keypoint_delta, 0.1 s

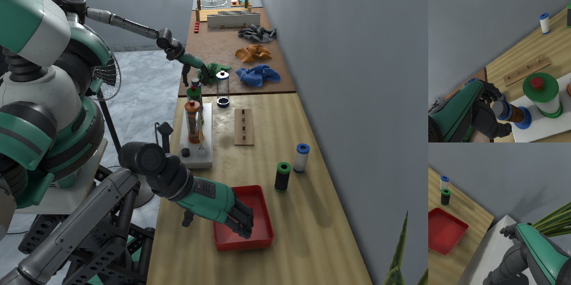R -19 502 332, 0 100 0, 100 0 0, 96, tips 15 -12 123, 21 106 124, 4 106 125, -13 107 122, -28 104 102. L -106 634 1099, -1 100 0, -99 -1 -13, 61, tips 15 -9 125, 21 -85 126, 4 -84 125, -12 -86 122, -28 -87 110. Base. Camera 806, -3 66 75, 100 4 0

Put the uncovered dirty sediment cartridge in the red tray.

R500500500t500500500 L499512500507501501495501500t500497500i500504500m500504500r500505500l500504500 B500500500
